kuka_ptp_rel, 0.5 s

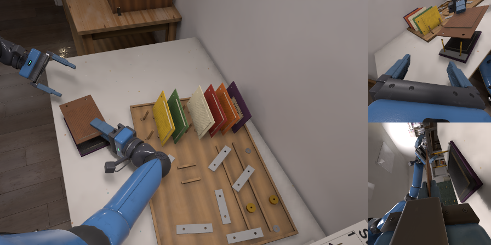R joints -3 9 57 92 -82 -23, 474 25 91, 9 100 -1, 0 -1 -100, 11. L joints 27 25 48 66 -93 39, 568 231 82, 26 -89 -37, -87 -5 -50, 94. Torso joints 761. Base. Camera 166 -346 758, 55 19 -81, 46 -88 11

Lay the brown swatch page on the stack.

R: PTP_REL {A1 -0.43, A2 1.32, A3 -2.98, A4 0.62, A5 0.21, A6 -1.27}
R: GRIP(0.0)
L: PTP_REL {A1 -0.02, A2 0.07, A3 -0.15, A4 -0.01, A5 0.04, A6 -0.05}
